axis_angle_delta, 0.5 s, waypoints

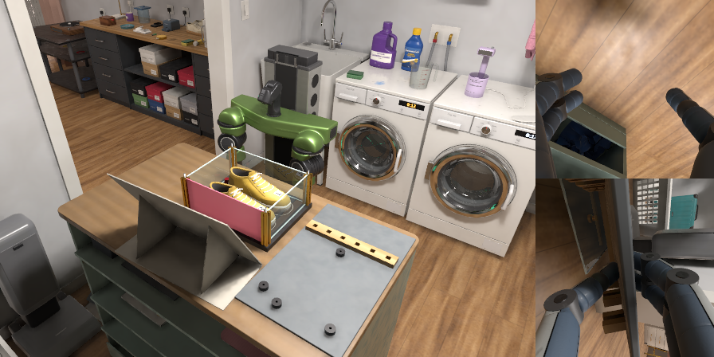R 361 -517 269, 94 11 -33, 33 3 95, 1, tips 0 -11 148, 12 7 149, -12 7 149. L 111 575 302, 0 0 -100, -57 82 0, 81, tips 0 50 146, 12 -48 147, -12 -49 147. Base. Camera 1474 1006 1748, -68 -49 -55, -59 81 0

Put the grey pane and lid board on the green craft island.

right position: 1.6 0.2 8.4; rotation: -0.18 0.98 0.08 6.1; gripper: 0.0; thumb: 0.0 3.4 -2.0; index: 0.0 -3.2 -1.9; middle: 0.0 -2.6 -1.4
left position: 0.0 0.0 0.0; gripper: 8.2; thumb: 0.0 0.1 0.0; index: 0.0 0.0 0.0; middle: 0.0 0.0 0.0
base: 0.0 0.0 0.0
